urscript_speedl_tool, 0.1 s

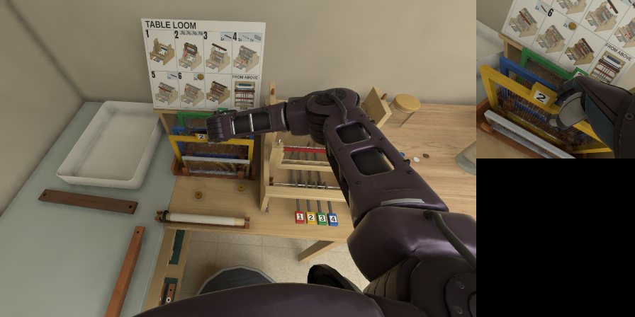R -97 551 454, -26 97 2, 9 0 100, 22, tips 13 22 104, 20 56 105, 5 57 105, -9 34 55, -18 33 50. Base. Head -10 56. Camera 1487, 0 83 56, 100 0 0

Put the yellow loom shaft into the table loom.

speedl(in_tool([0.002, 0.003, 0.003, 0.00, 0.00, 0.00]), a=5)
rq_move(184)
set_thumb([0.000, 0.000, 0.000])
set_index([0.000, 0.000, 0.000])
set_middle([0.000, 0.000, 0.000])
set_ring([0.000, 0.000, 0.000])
set_little([0.000, 0.000, 0.000])
set_base([0.000, 0.000, 0.00])
set_head([0.00, 0.00])
